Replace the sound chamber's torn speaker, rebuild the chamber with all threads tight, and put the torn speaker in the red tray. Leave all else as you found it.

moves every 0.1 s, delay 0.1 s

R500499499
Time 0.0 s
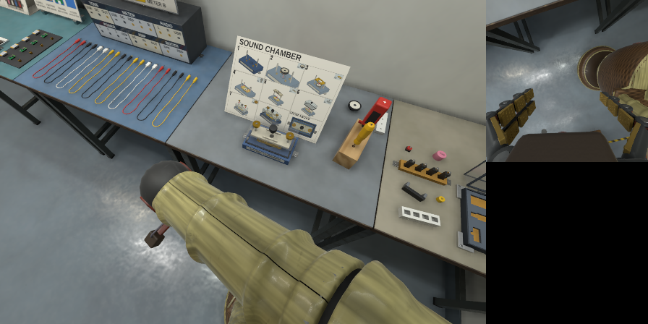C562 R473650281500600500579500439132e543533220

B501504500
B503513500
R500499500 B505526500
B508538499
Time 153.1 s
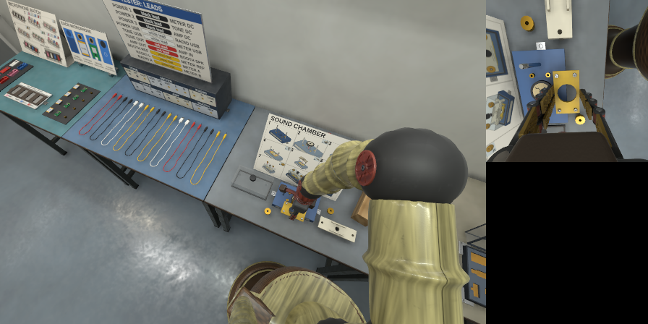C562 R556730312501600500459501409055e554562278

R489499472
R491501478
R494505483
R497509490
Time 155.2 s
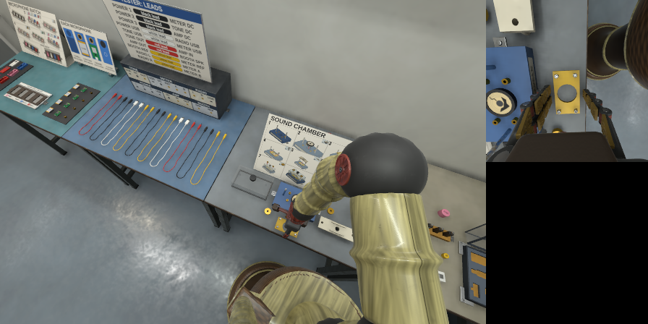C562 R551742299500600500459500409070e551570282

R500481500
R499477502
R498478505
R496483509
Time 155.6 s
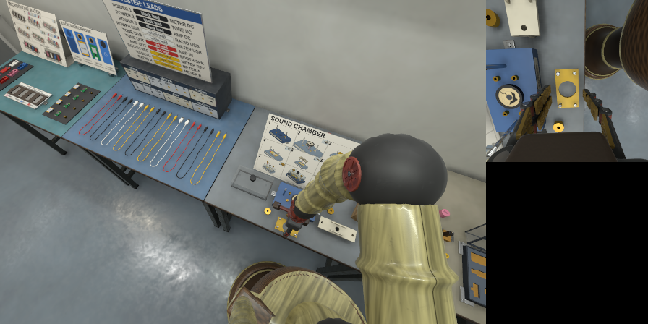C562 R551735300500600500459500409070e550563277

R495489511
R494493515
R496496516
R500497516
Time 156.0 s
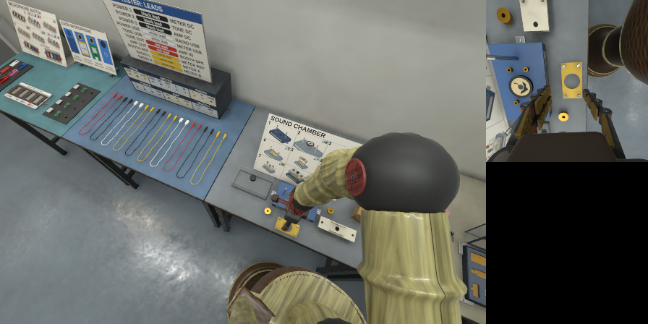C562 R549730306500600500459500409070e549560276

R505497517
R510497519
R515498520
R519498523
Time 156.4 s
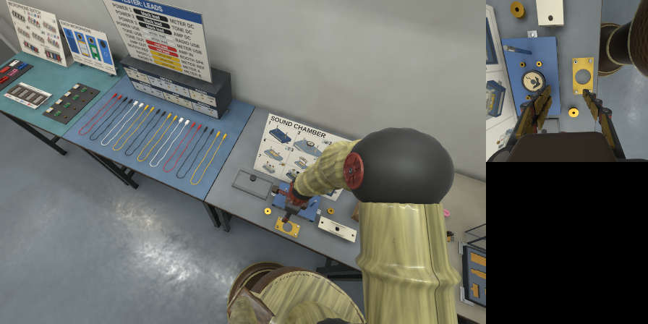C562 R550730313500600500459500409070e550561278

R523498524
R524497523
R520497518
R515498512
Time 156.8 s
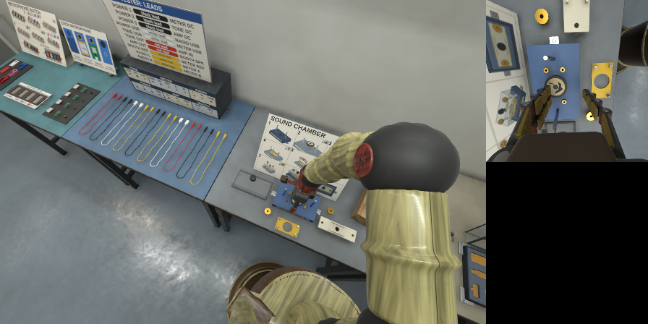C562 R560730324499600499459499409070e556564282

R508498506
hold
hold
hold
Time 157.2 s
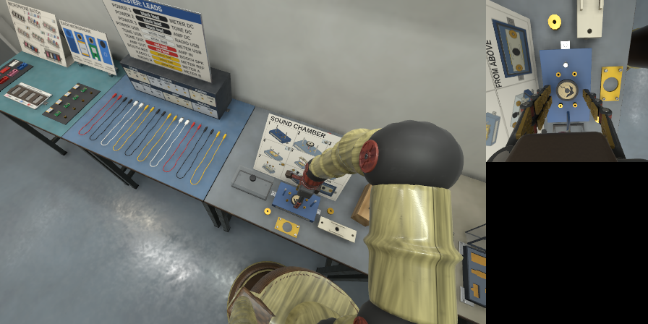C562 R563729328500600500459499409070e558565283

R500506498
R500512498501501500500
R500512498
R500507499
